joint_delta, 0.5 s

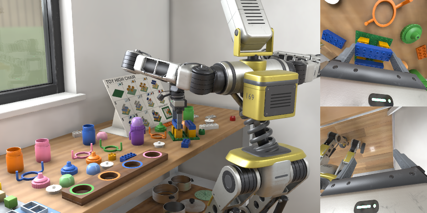R joints 93 79 -82 133 -82 98 24, 308 -289 169, 0 0 -100, 51 -86 0, 107. L joints 104 39 -118 114 -87 69 -33, 391 149 67, 0 0 -100, 97 -25 0, 95. Torso joints 376. Base. Camera -1103 899 545, 89 -39 -23, -41 -91 0

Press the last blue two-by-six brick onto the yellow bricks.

R502499501499502502500500 L508498484502502488499490 T499 B500500500
